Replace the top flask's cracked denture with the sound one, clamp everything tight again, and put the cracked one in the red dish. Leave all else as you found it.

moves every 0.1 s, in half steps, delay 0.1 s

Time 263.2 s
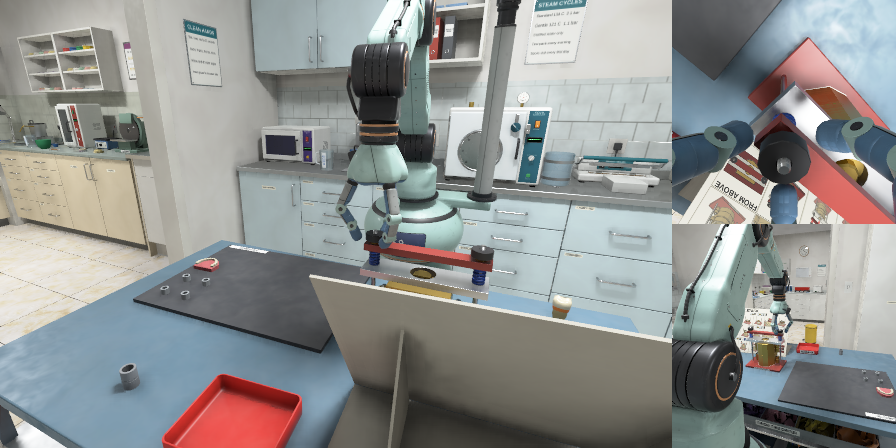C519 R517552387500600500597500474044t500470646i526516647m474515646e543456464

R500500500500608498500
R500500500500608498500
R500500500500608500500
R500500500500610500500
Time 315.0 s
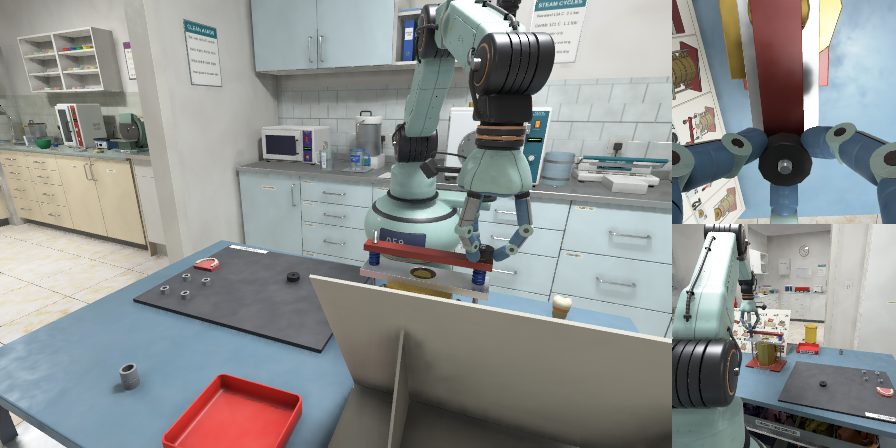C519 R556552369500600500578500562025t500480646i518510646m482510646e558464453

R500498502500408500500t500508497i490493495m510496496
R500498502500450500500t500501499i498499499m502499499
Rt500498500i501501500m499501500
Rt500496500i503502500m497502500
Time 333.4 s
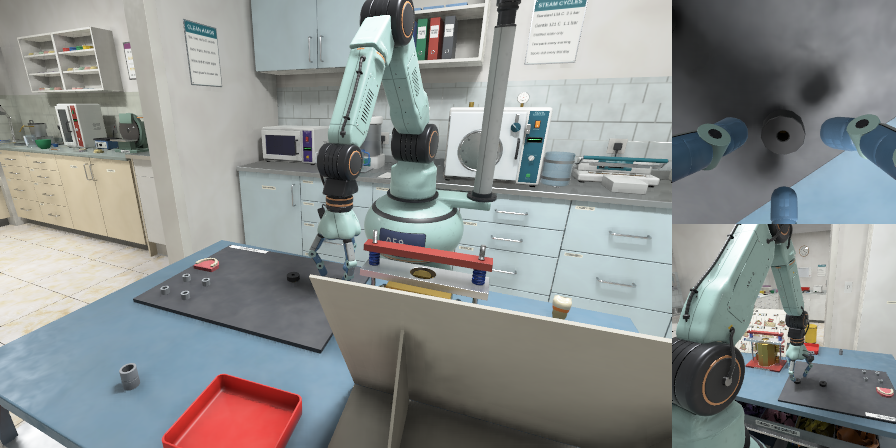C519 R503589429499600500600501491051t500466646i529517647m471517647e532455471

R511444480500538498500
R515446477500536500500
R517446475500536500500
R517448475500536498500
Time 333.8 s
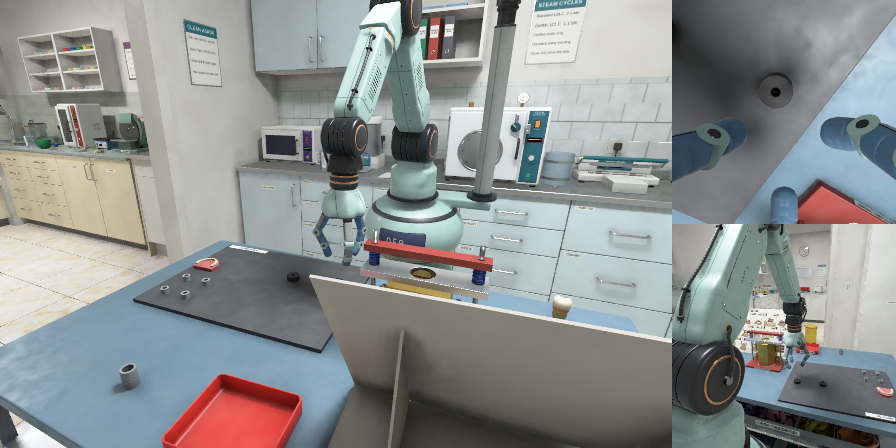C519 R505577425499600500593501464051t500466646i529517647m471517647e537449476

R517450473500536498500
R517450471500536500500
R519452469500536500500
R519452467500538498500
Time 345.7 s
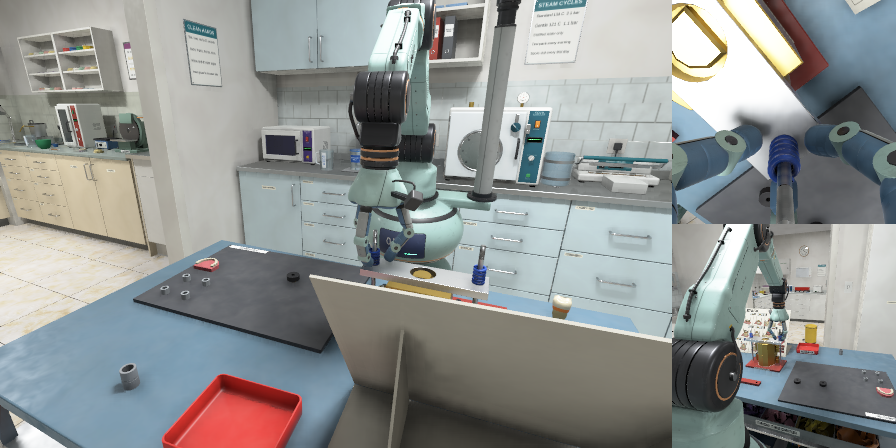C519 R518561387499600500400499505029t500477646i519511647m481511647e542459461

Rt500505500i496497500m504498500
Rt500501499i498499499m502499499
Rt500503497i493496496m507496496
Rt500506497i490494495m509494495
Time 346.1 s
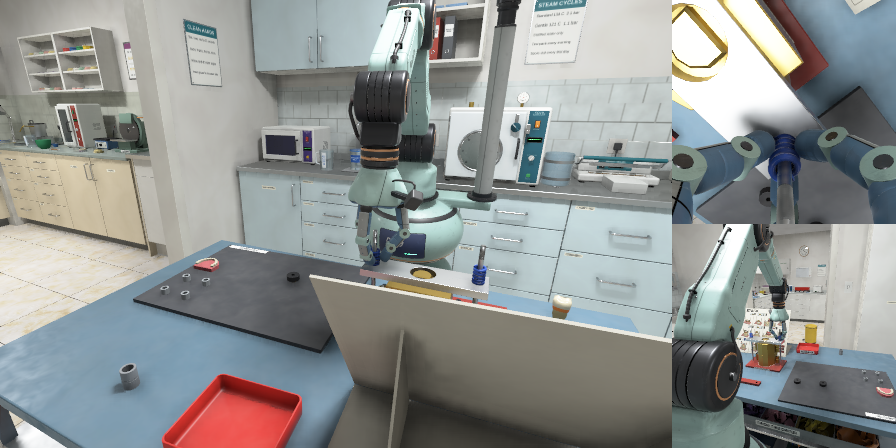C519 R518561387499600500400499505016t500484647i514508647m486509647e542459461

Ri491495495
Ri492496496m508495496
hold
Rt500506497i493495496
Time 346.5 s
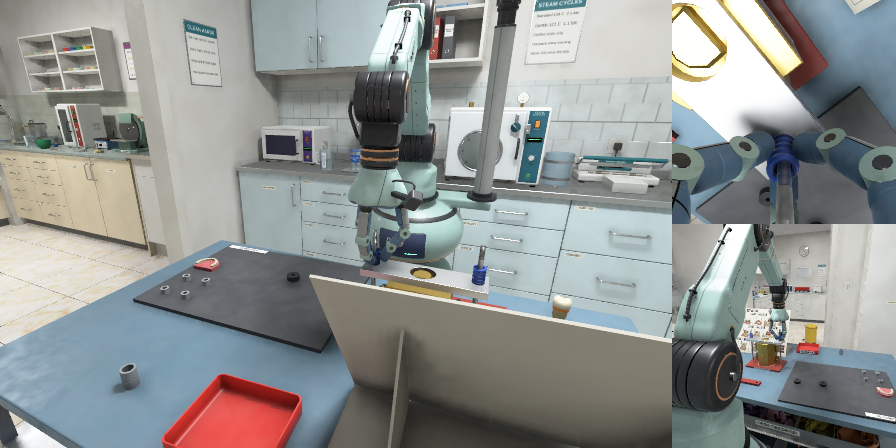C519 R518561387499600500400499505014t500485646i512508646m487508646e542459461

R500496500
R500482500
R500466500
R500454500
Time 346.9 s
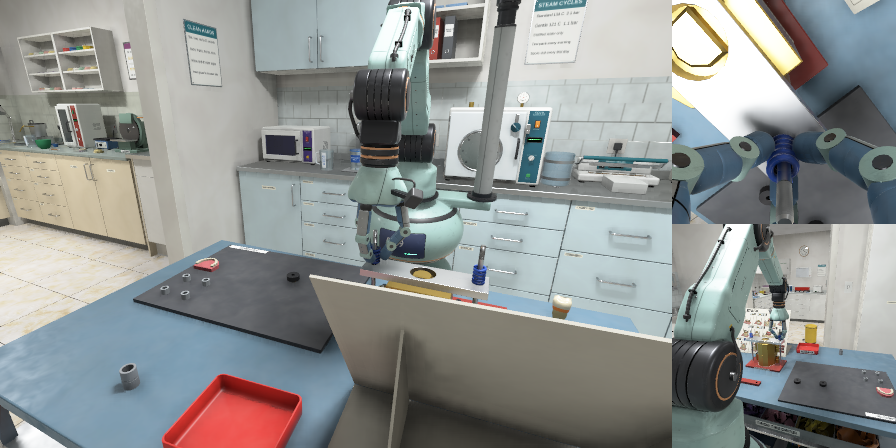C519 R518559387499600500400499505014t500485646i513508646m487508646e543458462

R500444500
R500440500
R502444504
R503456514
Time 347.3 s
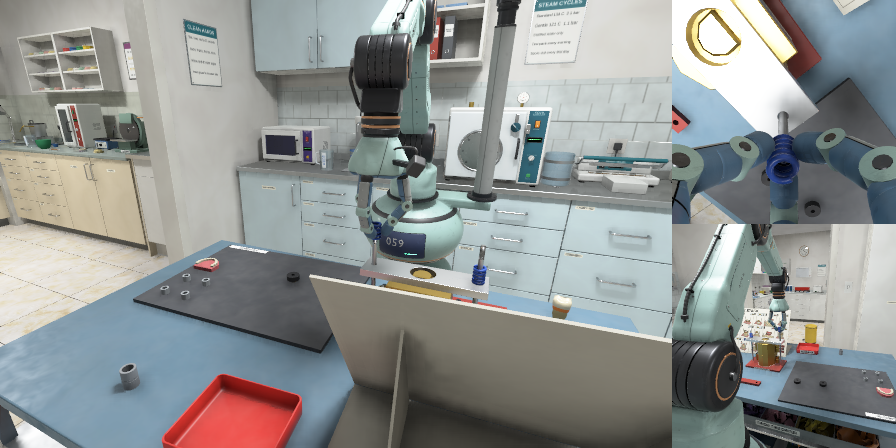C519 R518548387499600500400499505014t500485646i513507646m487508646e544455465

R507472528
R512502551
R517532569
R517556573
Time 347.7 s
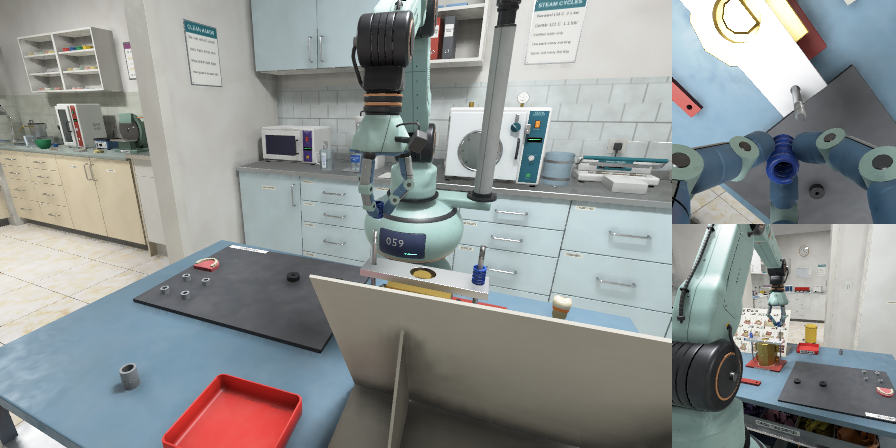C519 R519542393499600500400499505014t500485646i513507646m487508646e546450472

R517572569502502500500
R515580563
R514584557500502500500
R512588551
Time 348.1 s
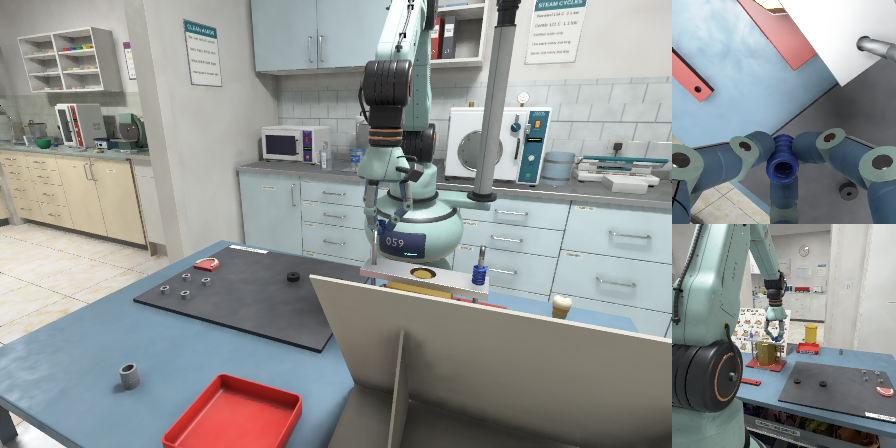C519 R523557409499600501400499506014t500485646i513507646m487508646e547446477

R512592547
R510594538500502500500
R509594534
R505584524
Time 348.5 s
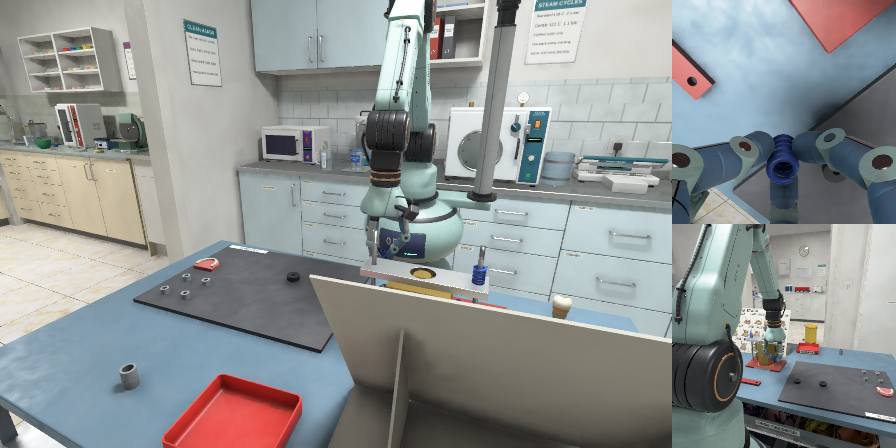C519 R525580420499600500400499508014t500485646i513507646m487508646e544451471

R503566514
R502538506
hold
hold
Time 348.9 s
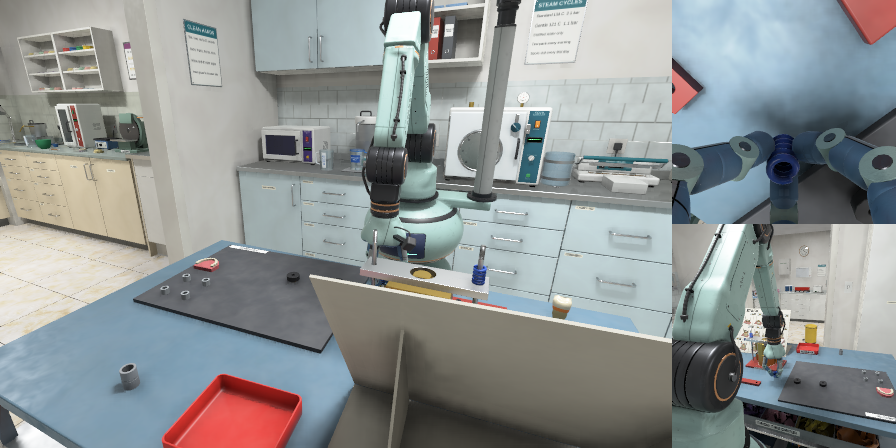C519 R526592423499600501400499508014t500485646i513507646m487508646e542455466

hold
R500518500
R500536500500502498500
R500536500
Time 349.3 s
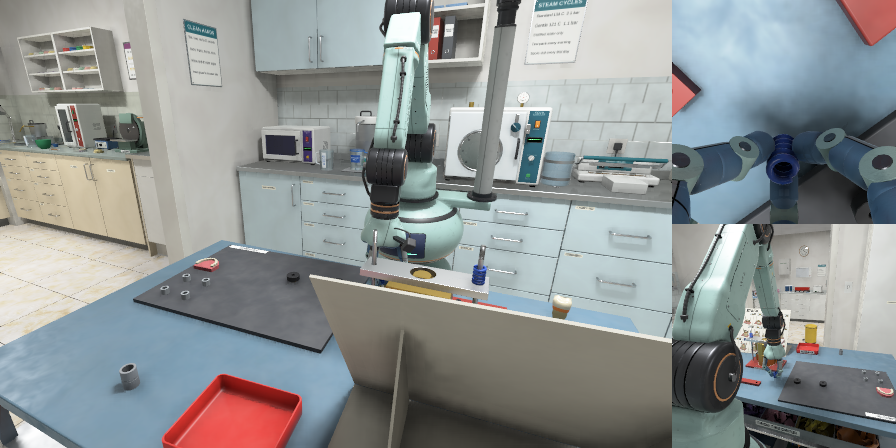C519 R526594423499600500400499508014t500485646i513507646m487508646e542456465

R500526500
R500514500
R500504500500498500500t500505498i495496497m505496497
Rt500502499i498499499m502499499
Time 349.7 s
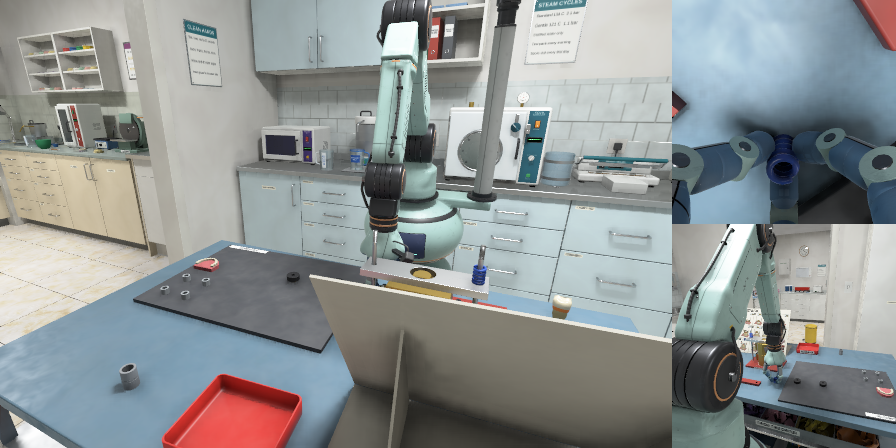C519 R526600423500600500400500509014t500485646i512507646m487508646e540459461

Rt500499500i501501500m499501500
Rt500497500i503502500m497502500
Rt500495500i504502500m496503500
Rt500493500i506503500m494503500
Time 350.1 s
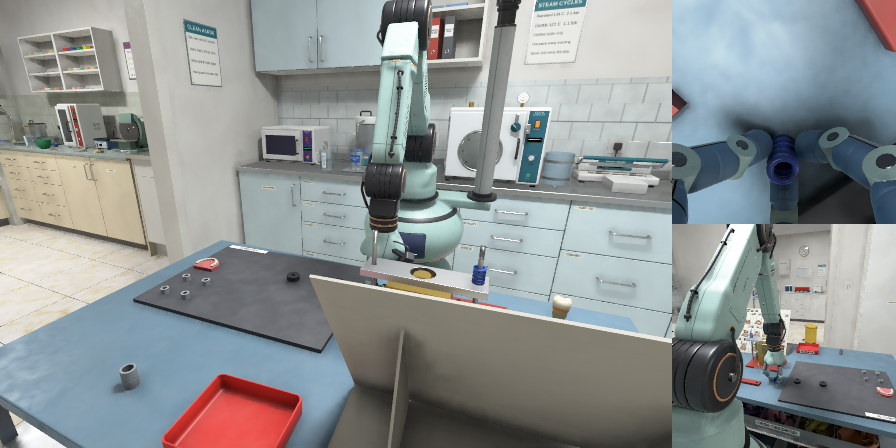C519 R526600423500600501400500508019t500482646i515509646m485509646e540459461

Rt500495500
Rm497501500
R500496500
R500478500
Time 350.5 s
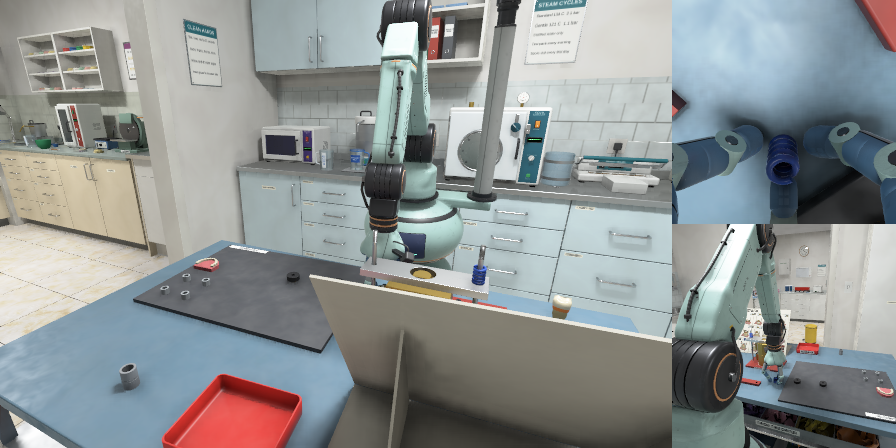C519 R526600423500600501400500508030t500477646i520511646m480511646e540459461

R500456498500498500500
R506438488500496500500
R513428477500492500500
R522424463500490500500
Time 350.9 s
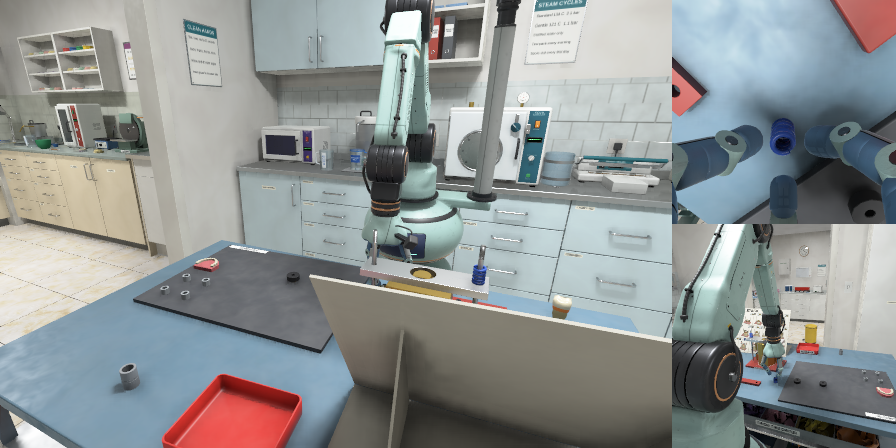C519 R527589421500600500400500505030t500477646i520512646m480511646e543454466

R526420455500490500500
R528420447500490500500
R530424445502490500500
R532428441502490500500
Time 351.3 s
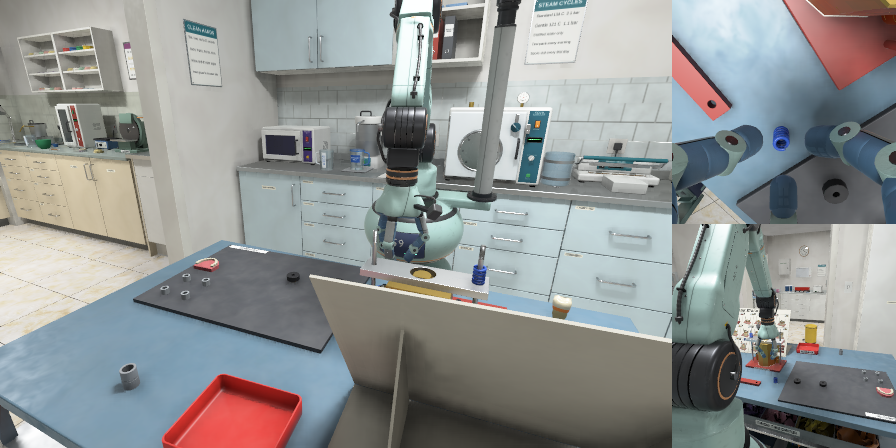C519 R533571411499600500400499497030t500477646i520512646m480511646e548449472

R535430437500490498500
R537434435500490498500
R539438432500488500500
R539444428500488500500
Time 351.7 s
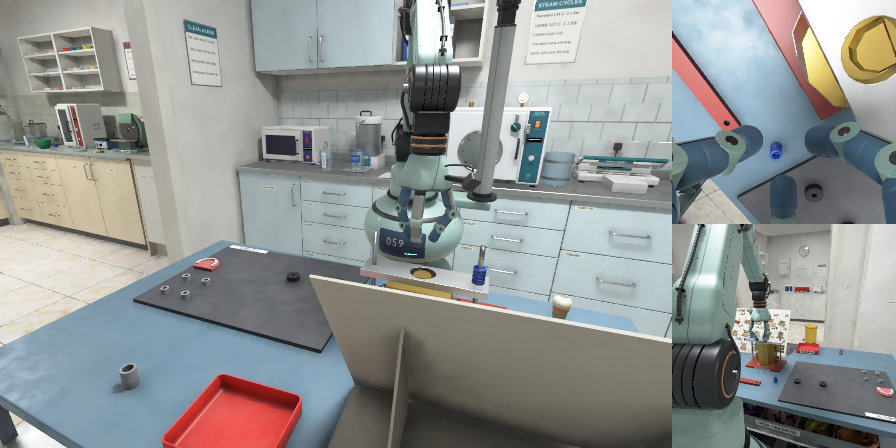C519 R541556397500600501401500490030t500477646i520512646m480511646e552449472

R541450426500490500500
R543458422498490498500
R543466420498490498500
R539478428500490500500
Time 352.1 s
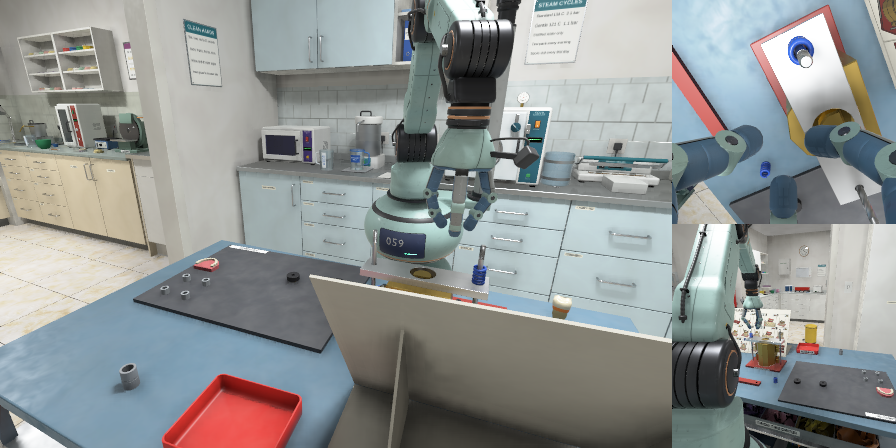C519 R552544378500600501402500480030t500477646i520512646m480511646e557456461

R530490443500492500500
R517498469
hold
R500500500
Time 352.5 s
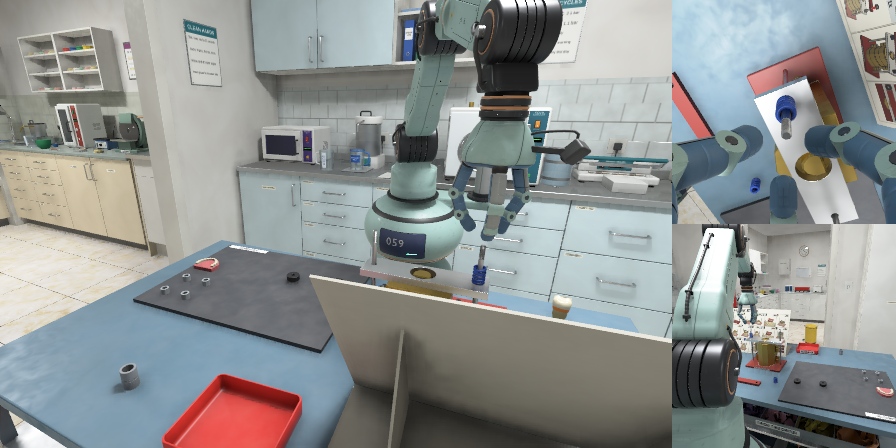C519 R556543370500600501403500477030t500477646i520512646m480511646e559461455

hold
R500504500
R500526498
R500548496498500500500
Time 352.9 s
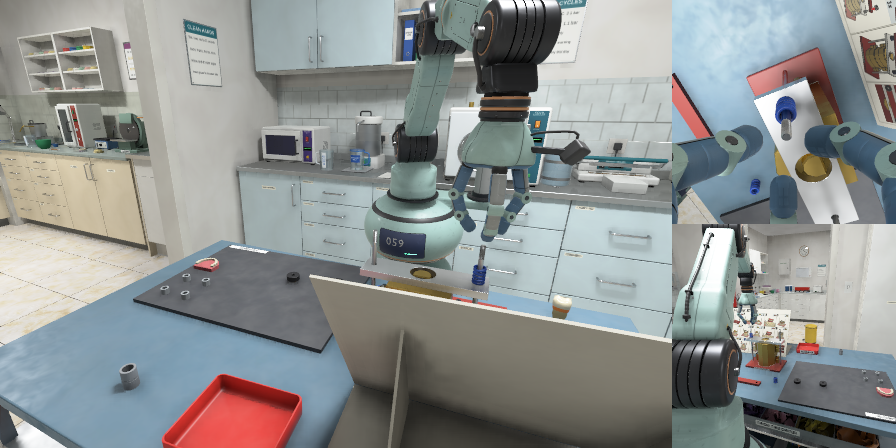C519 R556544370500600500403500477030t500477646i520512646m480511646e559461455

R500558496
R500558498
R500554498
R500544498
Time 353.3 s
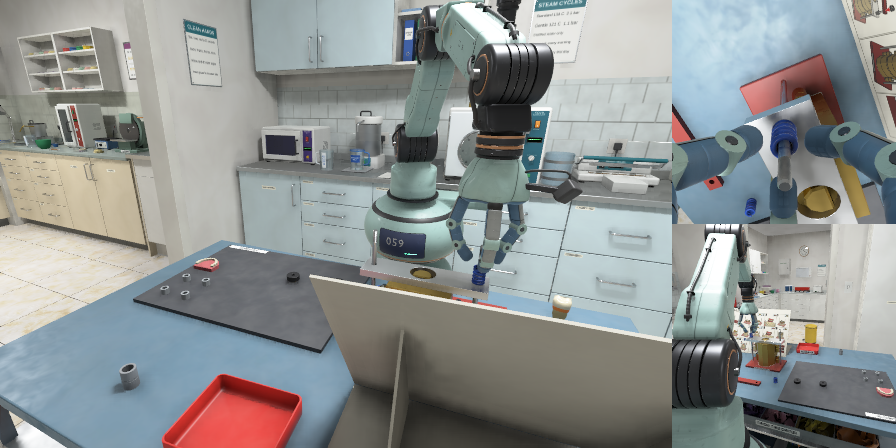C519 R556557369500600500403500477030t500477646i520512646m480511646e559464452

R500524500
R500508502500498502500
hold
hold
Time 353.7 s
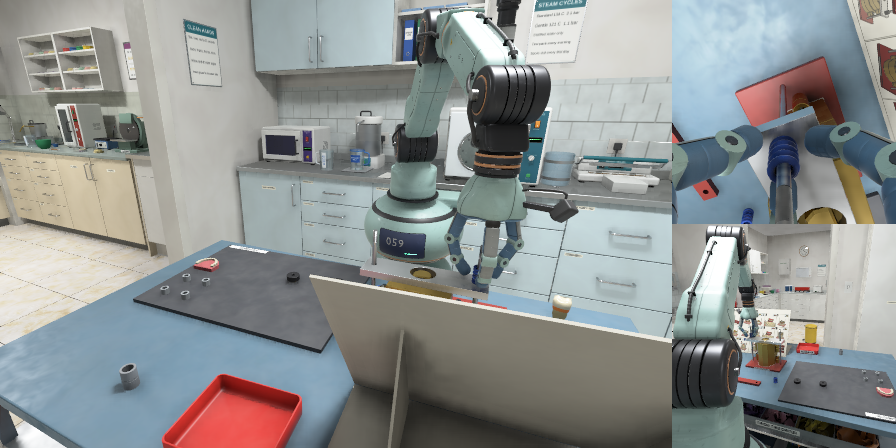C519 R556561369499600500403499476030t500477646i520512646m480511646e559466451

Rt500505500i496497500m505498500
Rt500504500i499499500m502499500
Rt500504499i495497498m506497498
Rt500504500i496498500m504498500
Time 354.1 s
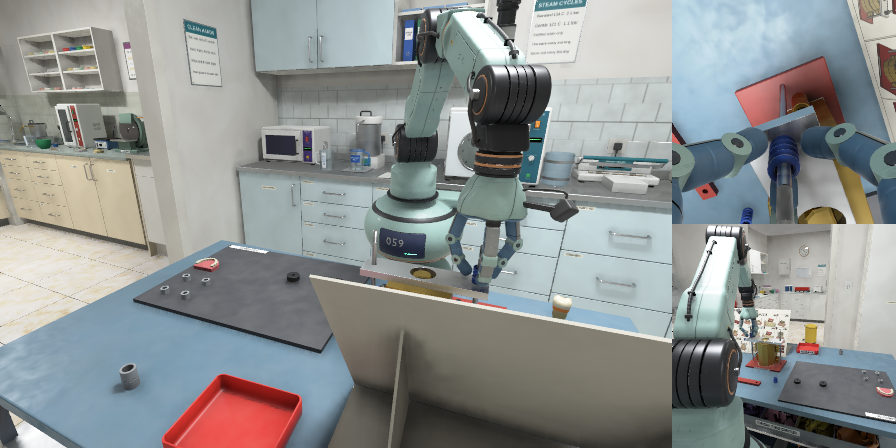C519 R556561369499600500403499476024t500480646i518510646m482510646e559466451

hold
Rt500503501m502499501
Rt500504500i497498500m503498500
Rt500501500i496498500m502499500
Ri499500500m501499500
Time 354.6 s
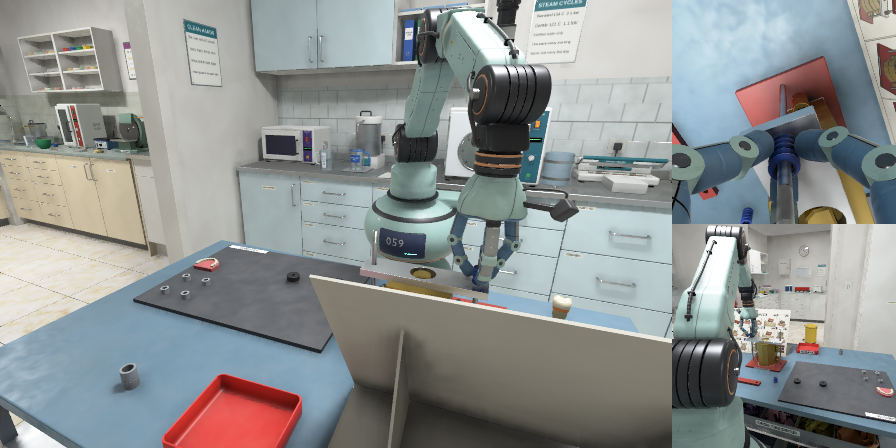C519 R556561369499600500403499476016t500484647i514508647m486508647e559466451

Rt500504498i496498497m505497497
Rt500507497i494496496m508495496
Rt500505498i495497497m506496497
hold
hold
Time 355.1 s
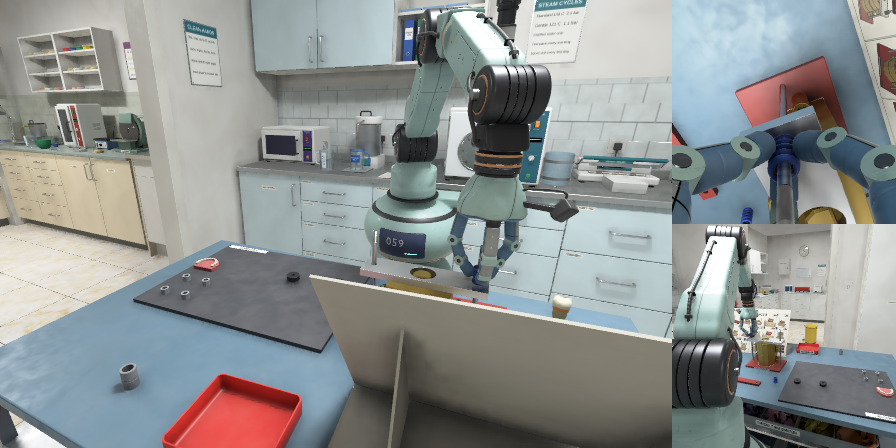C519 R556561369499600500403499476014t500485646i513507646m486508646e559466451

R500482500
R500464500t500505498i495498498m506496497
R500450500
R500442500
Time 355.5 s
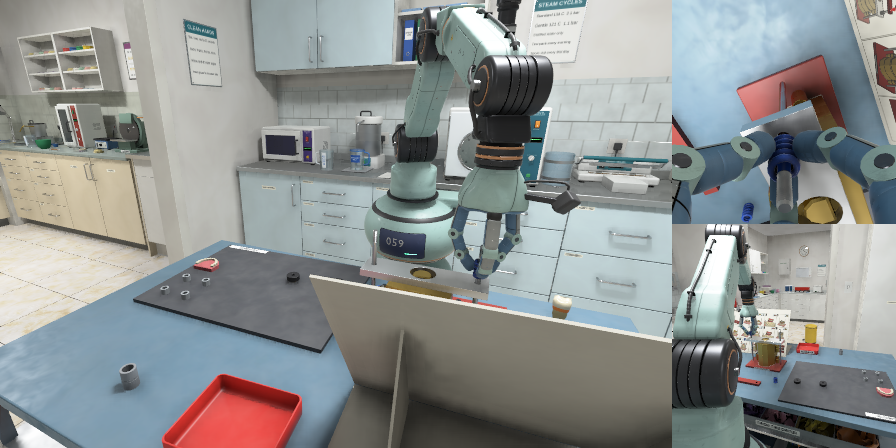C519 R556557369499600500403499476015t500485646i513507646m486508646e559465452

R500438500i494497498m507496497
R502444500
R514460505500498500500i494497497
R532482511500496500500m507495496
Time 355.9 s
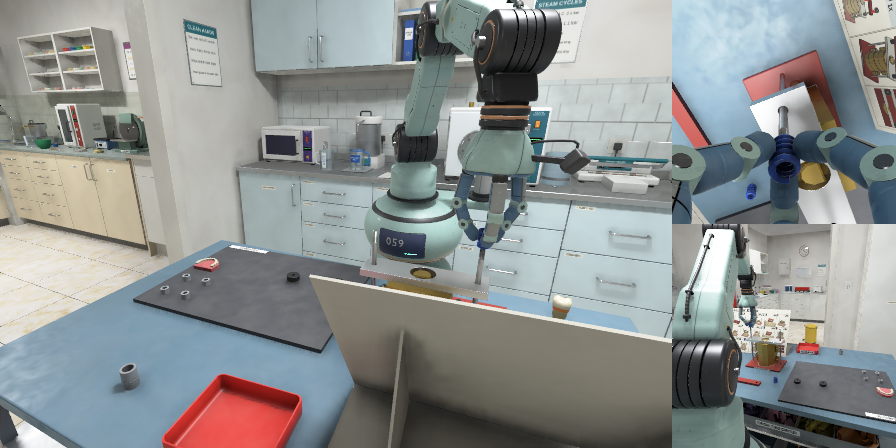C519 R556543369499600499403499476014t500485646i513508646m486508647e559461456

R557510520500492500500
R575534525500490500500
R583552527502490498500
R579562527502490498500t500506497i493497497m508495496
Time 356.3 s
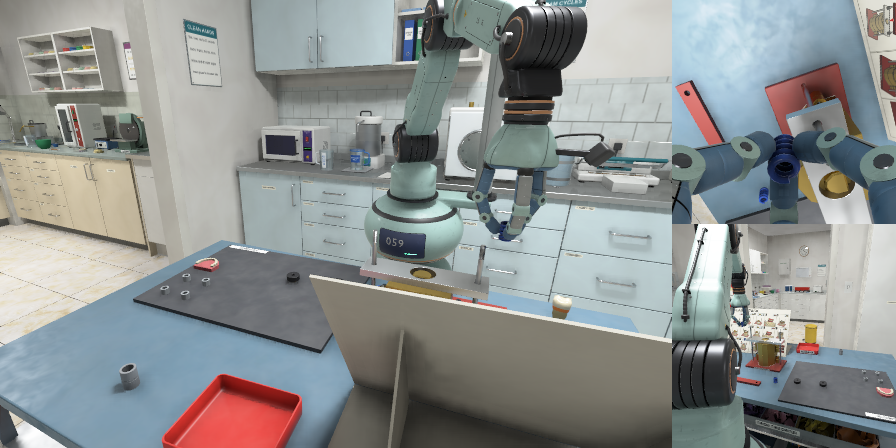C519 R568546373499600499404499471014t500485646i513507646m486508646e564459458

R573572525500488500500
R567578523500488500500
R559586520500488498500
R549590516500488498500
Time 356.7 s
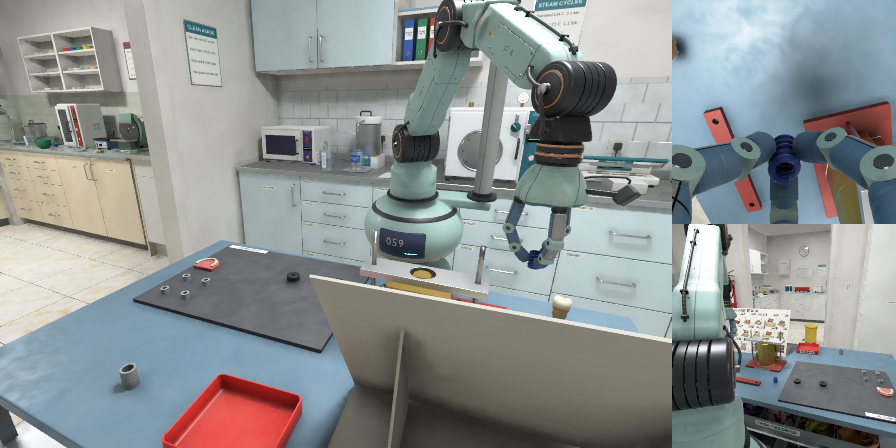C519 R586564380499600500408499462014t500485646i513507646m487508646e572461455

R538594512500490500500
R530598509498490500500
R516588505498490498500
R506570502500492498500
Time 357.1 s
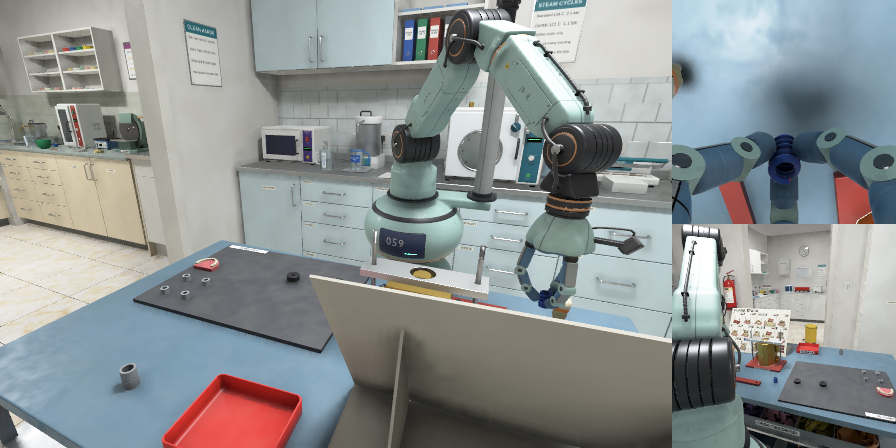C519 R593582382499600500411499455014t500485646i513507646m487508646e576468451

R502540500500496500500
hold
hold
R500500502
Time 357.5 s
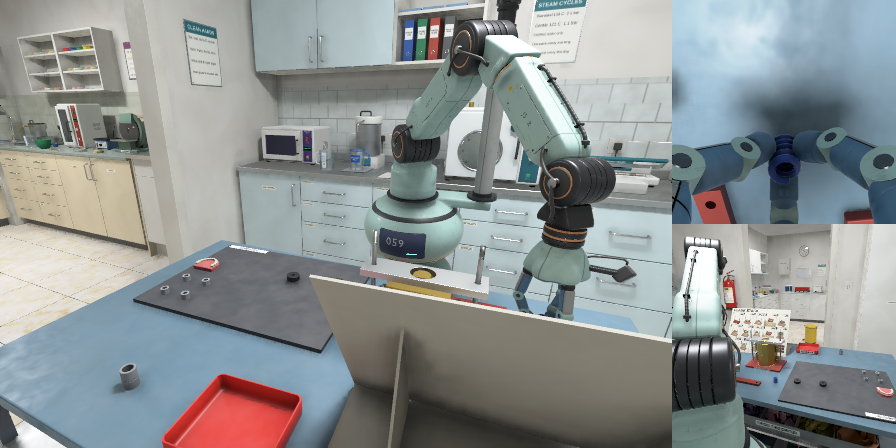C519 R594592382499600500412499452014t500485646i513507646m487508646e577472447

R500504500
R500518500
R502534500
R502536500
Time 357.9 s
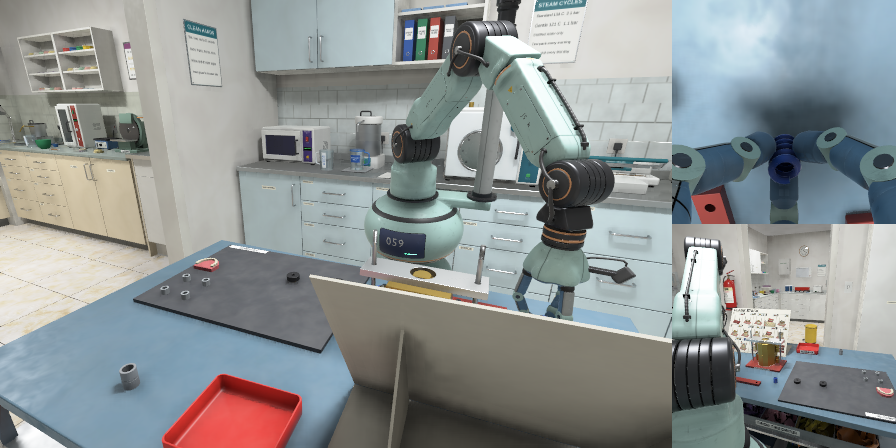C519 R594595383499600500412499452014t500485646i513507646m487508646e577475446

R500526500498500500500
R500514500498498500500
Rt500504499i495497498m506496497
R500500500t500501499i498499499m502499499
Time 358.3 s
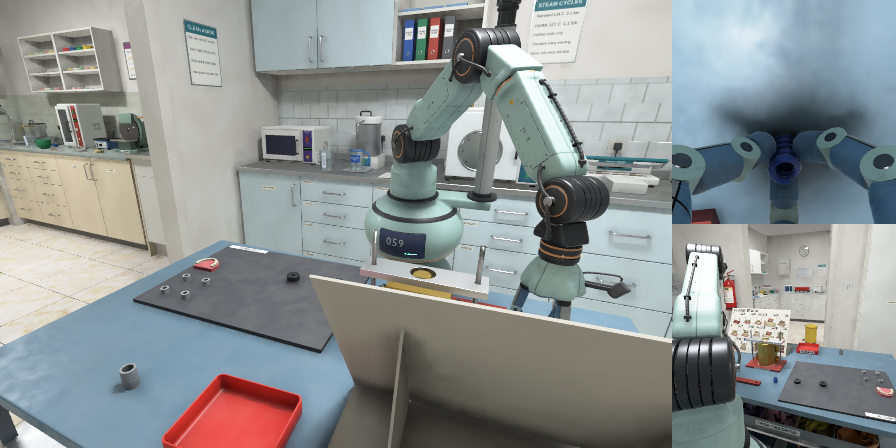C519 R594600383499600499413499451014t500485646i513507646m487508646e578476444

Rt500499500i501501500m499501500
Rt500497500i503502500m497502500
Rt500495500i504503500m496502500
Rt500493500i506504500m494503500
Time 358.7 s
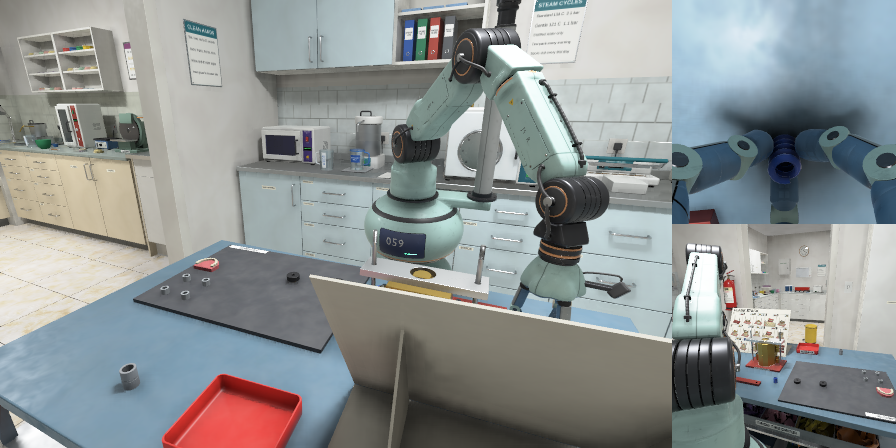C519 R594600383499600499413499451019t500483646i515509646m485509646e578476444

hold
hold
R500476500
R496450504t500494500i505503500m495503500
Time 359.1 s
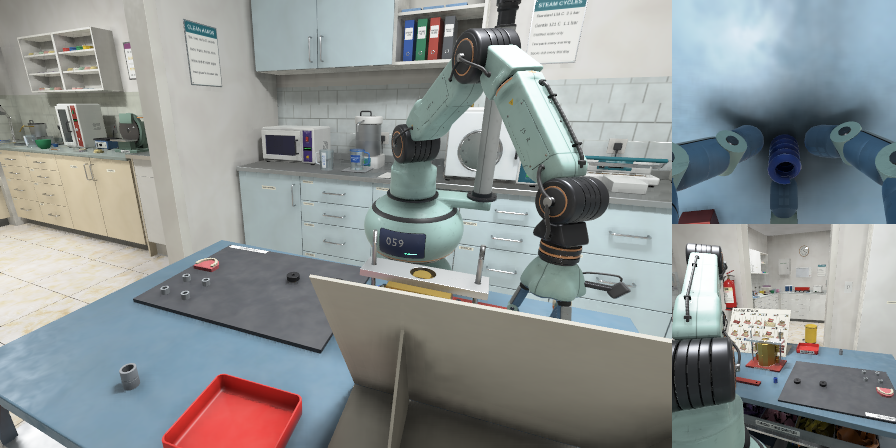C519 R594599383499600500413499451031t500477646i520512646m480512646e578476444

R483438517500504500500t500482500i515509500m485509500
R469436533500510500500t500471500i525514500m475514500
R450428542500514500500t500477500m479512500
R438426543500516500500
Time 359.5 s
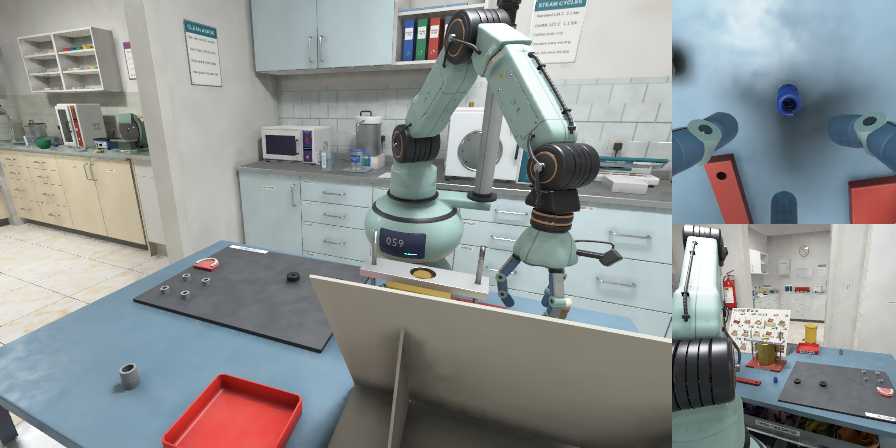C519 R589585387499600499411499455072t500455647i537522647m463522647e575467451

R428426539500518500500i505503500
R423428533500518500500
R415430523502516500500
R410432510502516502500
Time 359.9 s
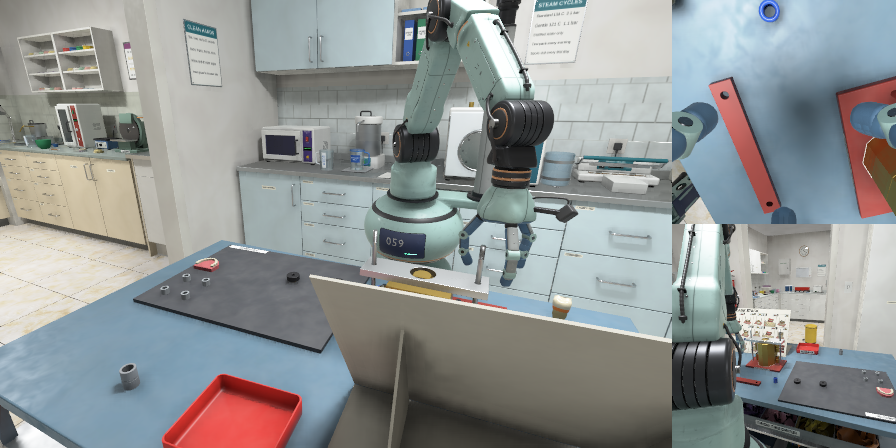C519 R571567396500600498405499469089t500447647i546526647m454526647e564451467

R408438494500518502500
R407444480500518502500
R407454462500516502500
R410464448500516502500
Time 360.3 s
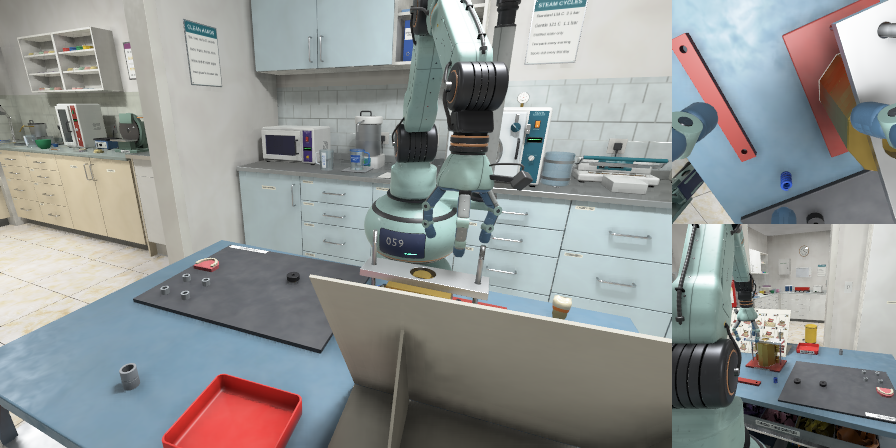C519 R550554391499600497402499482089t500447647i546526647m454526647e556450469

R428476447500514502500
R446486452500512502500
R471494471
R492500490
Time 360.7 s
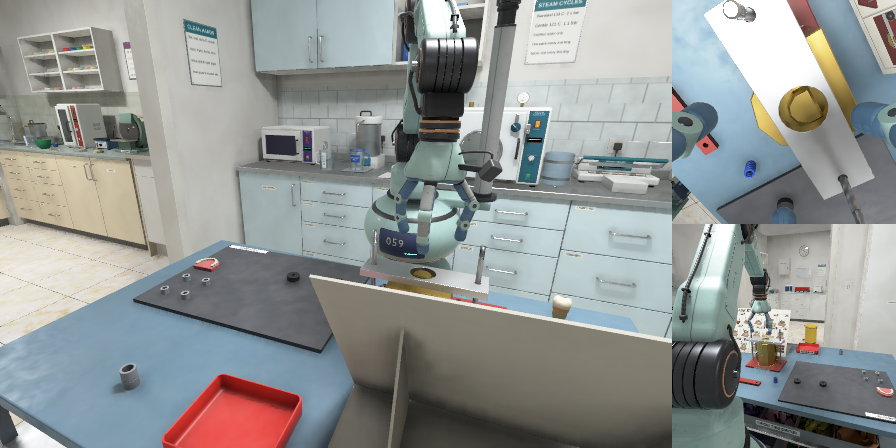C519 R538551382499600498401498490089t500447647i546526647m454526647e552454464

hold
hold
hold
R500520498
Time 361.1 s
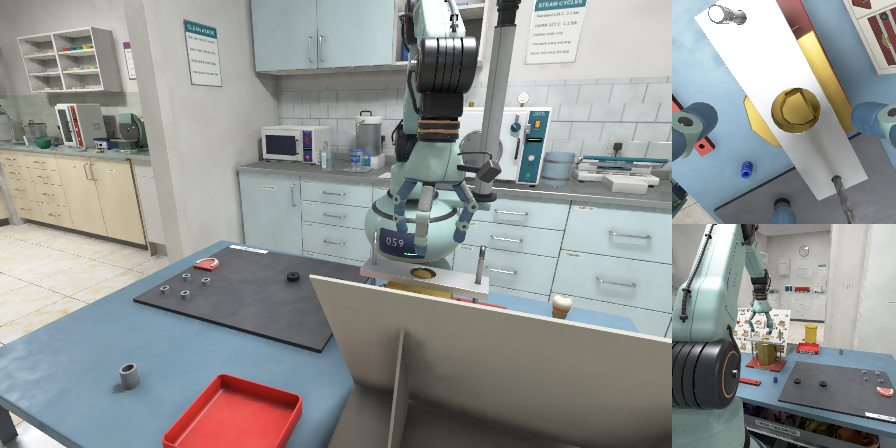C519 R538551381498600498401498490089t500447647i546526647m454526647e552455463

R500540498
R500552500
R500554500500500498500
R500546500
